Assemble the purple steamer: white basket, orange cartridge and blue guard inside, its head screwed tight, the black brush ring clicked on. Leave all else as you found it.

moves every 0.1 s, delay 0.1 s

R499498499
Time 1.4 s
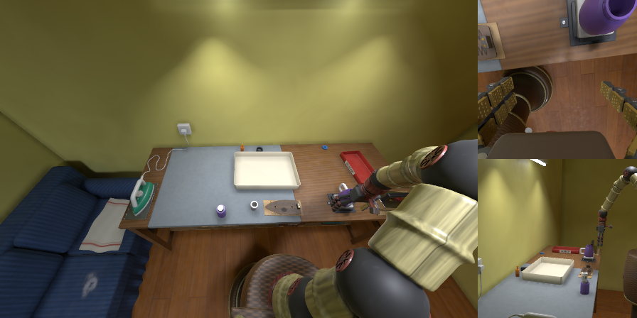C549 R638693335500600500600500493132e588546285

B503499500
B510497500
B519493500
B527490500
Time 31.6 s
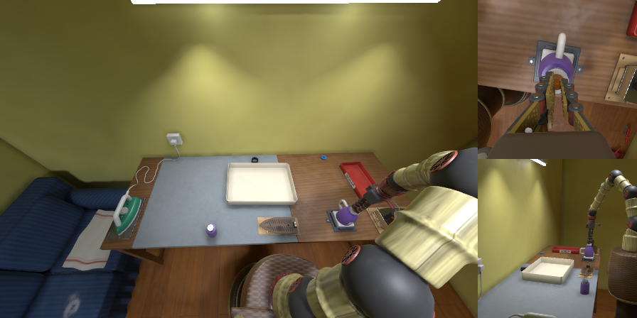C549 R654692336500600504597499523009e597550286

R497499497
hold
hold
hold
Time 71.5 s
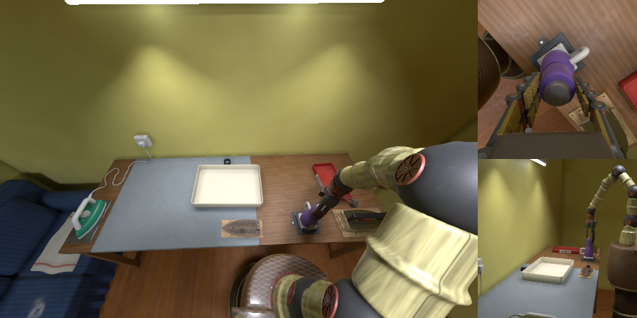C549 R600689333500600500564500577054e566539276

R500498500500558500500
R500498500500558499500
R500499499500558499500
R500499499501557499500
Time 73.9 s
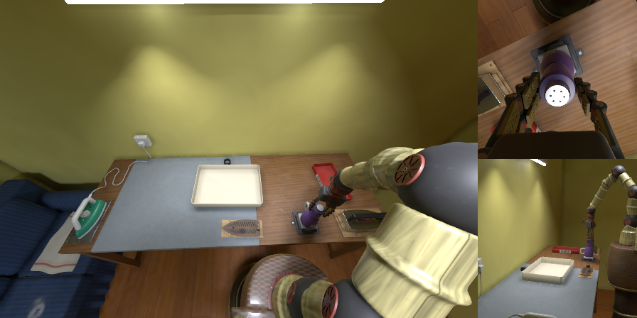C549 R600690333500600500406500534058e566539276

R500499499
R500499499
R500499499500496500500
R500498499500477500500
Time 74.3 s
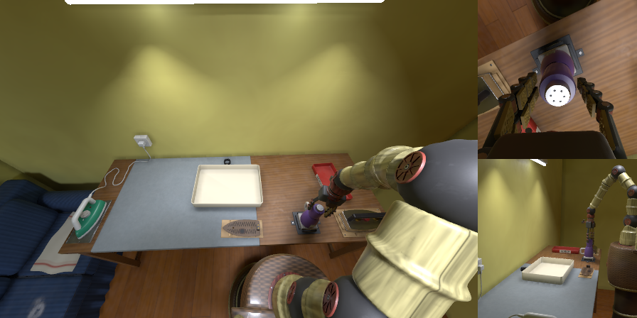C549 R600690333500600500406500533067e567539277

R499498499500456500500
R499498499500445500500
R499499499500443500500
R500499499500442500500
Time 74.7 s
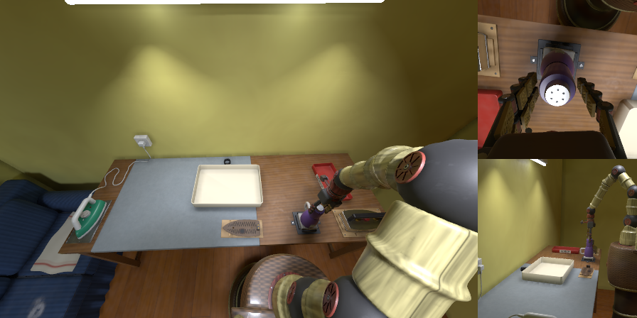C549 R600690333500600500404500472067e567539277

R500499499500442500500
R500498499500443500500
R500498499500443500500
R500498499500442500500
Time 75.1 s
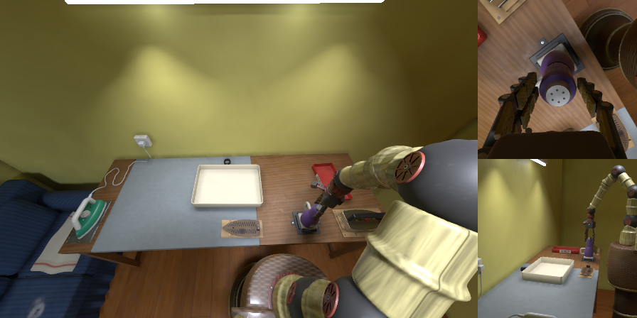C549 R600690333500600500456500410067e567539277

R499499499500442501500
R499499499500443501500
R500499499500443500500
R500498499500443500500
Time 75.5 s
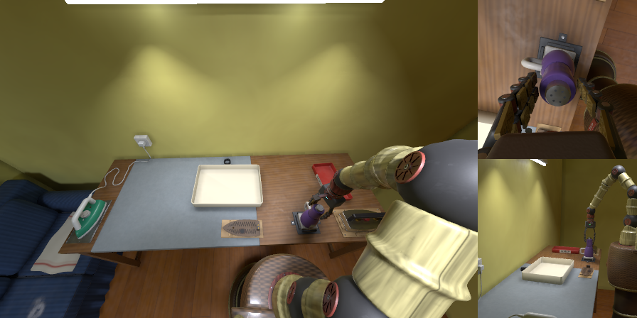C549 R600690333500600500537500407067e567539277

R500498499500442500500
R500499499500442500500
R500499499500443500500
R499499499500443500500
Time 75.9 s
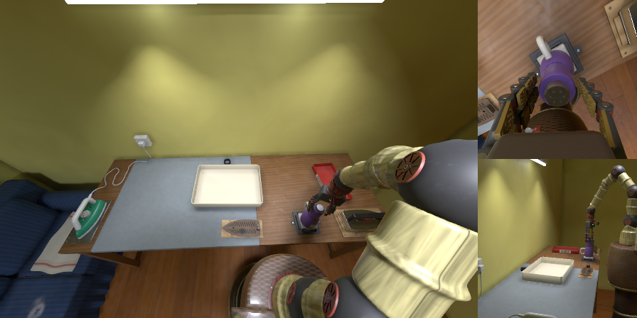C549 R600690333500600500594500465067e567539277

R499498499500443500500
R499498499500442500500
R500498499500442500500
R500499499500443500500
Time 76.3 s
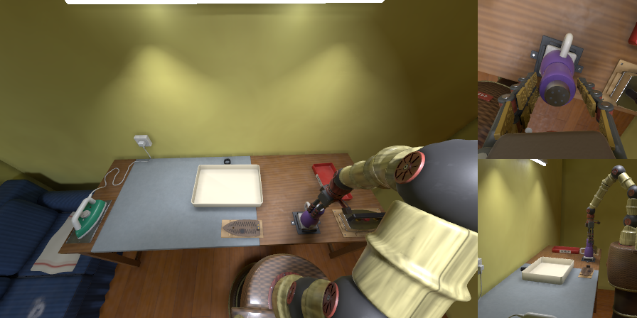C549 R600690333500600500589500546067e567539277

R500499499500443500500
R500499499500443500500
R500498499500442501500
R499498499500442501500
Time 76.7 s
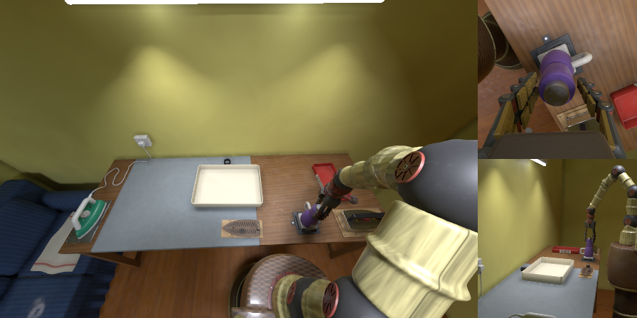C549 R600690333500600500526500597067e567539277

R499499499500443500500
R499499499501443500500
R500498499500446500500
R500498499500466500500
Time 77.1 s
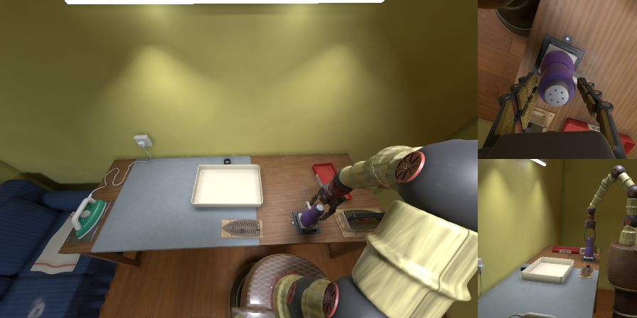C549 R600690333500600500446500584067e567539277

R500499499500487500500
hold
R499498499500500500478
R499498499
hold
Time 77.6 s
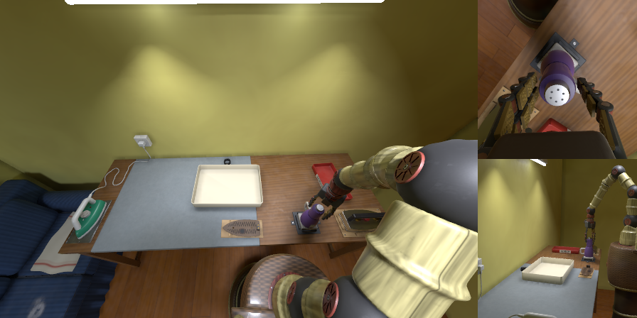C549 R600690333500600500430500571067e567539277

hold
hold
hold
hold
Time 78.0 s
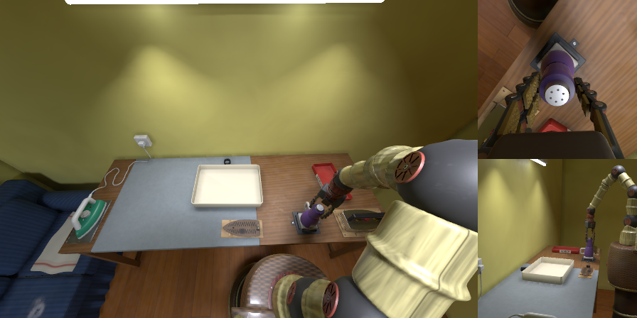C549 R600690333500600500430500571055e567539277

hold
hold
hold
hold
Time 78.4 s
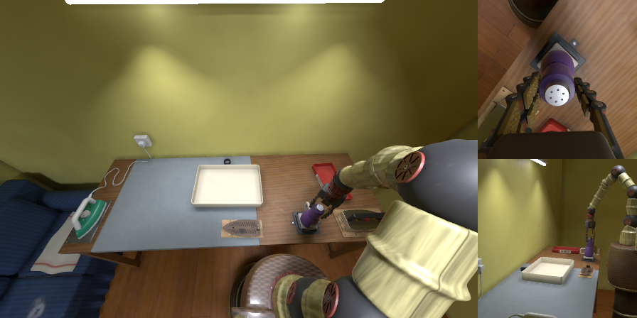C549 R600690333500600500430500571054e567539277

hold
R500499499500523500500
R500499499500546500500
R500499499500557500500
R500499499500558500500
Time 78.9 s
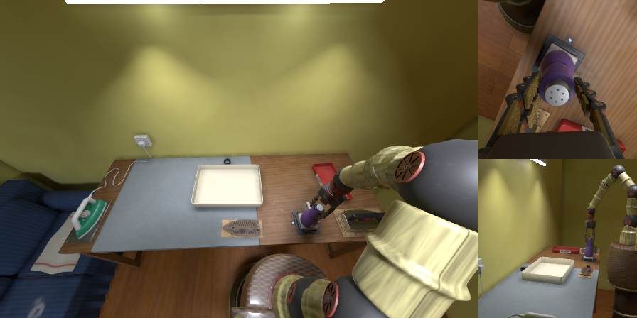C549 R600690333500600500456500590054e567539277

R499499499500558499500
R499499500500557499500
R500499500500557500500
R500499500500558500500
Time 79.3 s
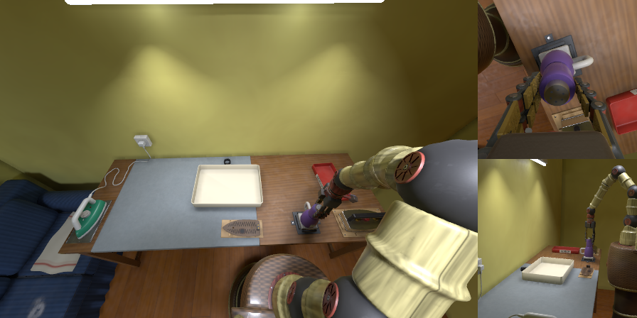C549 R600690333500600500537500593054e567539277

R500499499500558499500
R500499499500557499500
R500499499500557499500
R500499499500558499500
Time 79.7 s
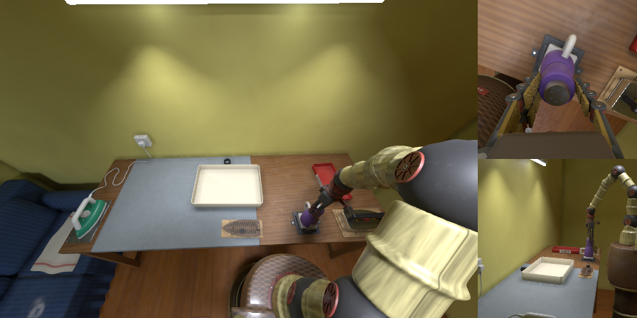C549 R600690333500600500593500536054e567539277

R500499499500558499500
R500499499500558499500
R500499499500557499500
R500499499500557499500
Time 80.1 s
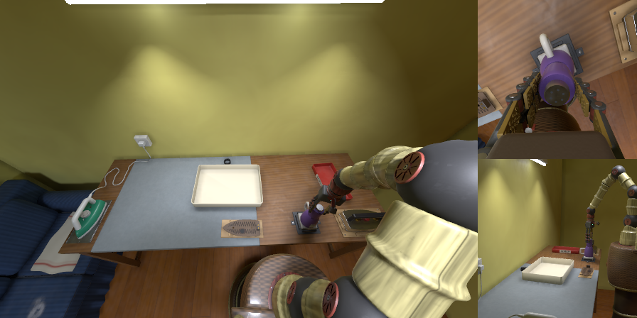C549 R600690333499600500589501454054e567539277

R500499499500557499500
R500499499500558499500
R501499499500558499500
R501499499500558499500
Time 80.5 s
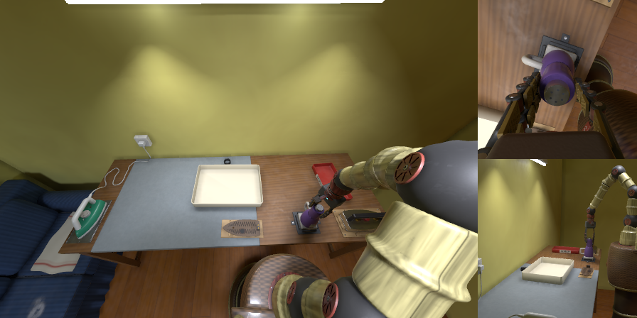C549 R600690333500600501526501404054e567539277

R501499499500557500500
R500499500500557500500
R500499500499558500500
R500499499499558500500
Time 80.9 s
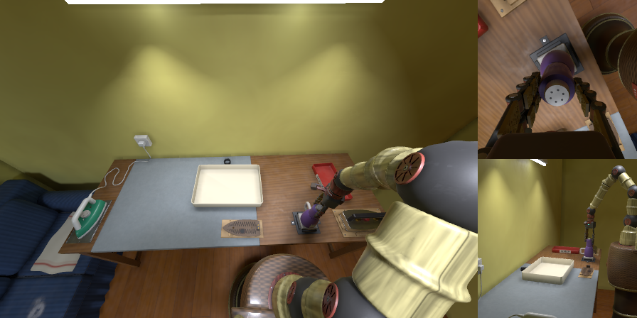C549 R600690333500600501447500415054e567539277

R500499499500558500500
R500499498500557500500
R500499499500557500500
R500499499499554500513
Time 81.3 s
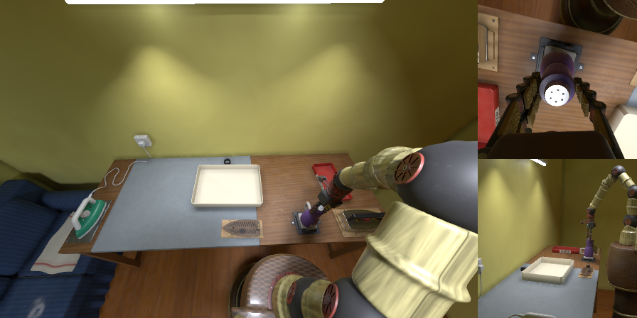C549 R600690333500600501401500483054e567539277

R500499499500535500500
hold
R500499499500502500500
hold
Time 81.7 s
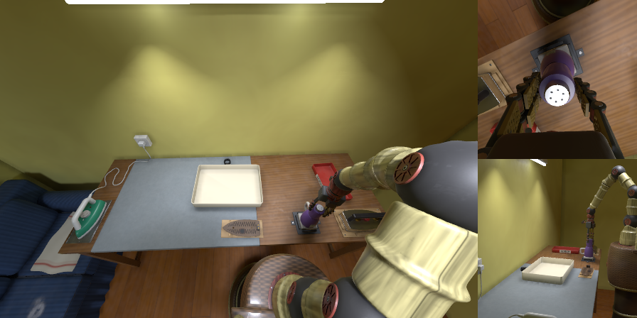C549 R600690333500600501406500534054e567539277

hold
hold
hold
R499498499500496500500
